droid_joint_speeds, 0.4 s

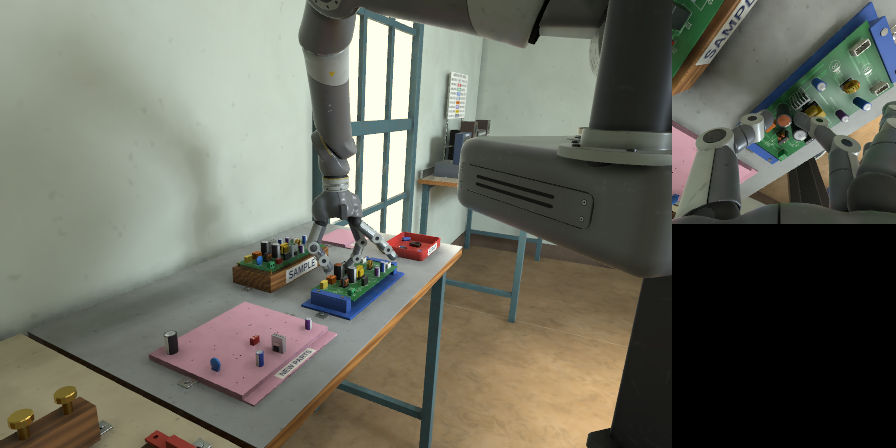R joints -50 70 -43 91 45 53 59, 607 185 61, 0 -5 -100, -2 -100 5, 27, tips 0 -26 175, 30 124 157, 0 24 178, -30 124 157. Torso joints 915. Base. Camera -321 455 419, 93 -26 -26, -27 -96 1

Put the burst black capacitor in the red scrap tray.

[0.00, 0.00, 0.00, 0.00, 0.00, 0.00, 0.00, 0.88, 0.000, 0.010, 0.000, 0.000, 0.000, 0.000, 0.000, -0.013, 0.000, 0.000, 0.000, 0.000, 0.000, 0.000, 0.000, 0.000]
